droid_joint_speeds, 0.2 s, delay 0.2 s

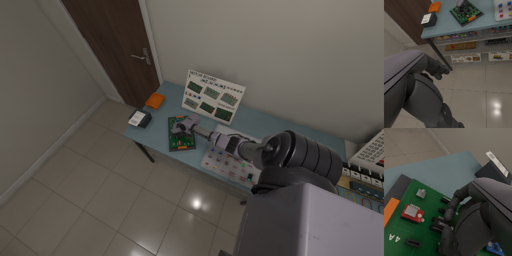R joints 7 23 68 45 -47 -41, 473 -427 33, -2 -3 -100, 93 36 -3, 3, tips 15 33 109, 22 57 111, 5 45 63, -12 43 56, -28 40 51. L joints 4 47 139 74 -100 -6, 346 280 370, -23 8 -97, -55 81 20, 96, tips 15 12 123, 26 -105 124, 5 -106 125, -16 -106 122, -40 -102 103. Torso joints 659. Base. Head -64 60. Camera 189 -60 936, 22 -45 -87, -90 -44 0

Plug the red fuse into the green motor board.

[-0.11, 0.08, 0.34, -0.07, -0.16, 0.24, 0.90, 0.000, 0.007, -0.001, 0.000, 0.000, 0.000, 0.000, -0.007, 0.022, 0.000, -0.002, 0.007, 0.000, -0.001, 0.006, 0.00, 0.00, 0.00, 0.00, 0.00, 0.00, 0.00, 0.000, 0.000, 0.000, 0.000, 0.000, 0.000, 0.000, 0.000, 0.000, 0.000, 0.000, 0.000, 0.000, 0.000, 0.000, 0.000, 0.000, 0.000, 0.00, 0.00, 0.00]
